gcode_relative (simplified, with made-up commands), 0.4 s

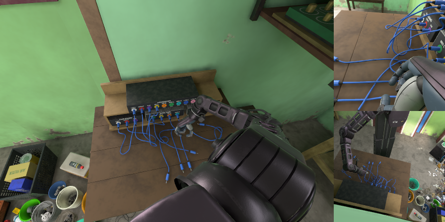R 303 -335 67, -47 29 -84, 76 62 -21, 10, tips 15 24 90, 14 56 91, 5 36 63, -8 34 56, -18 32 50. Base. Head -41 54. Camera 105 -52 745, 45 -38 -81, -65 -76 0

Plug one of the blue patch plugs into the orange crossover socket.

G91 G1 X-11.7 Y10.0 Z-4.0 A1.9 B-3.9 C28.6 S9.9
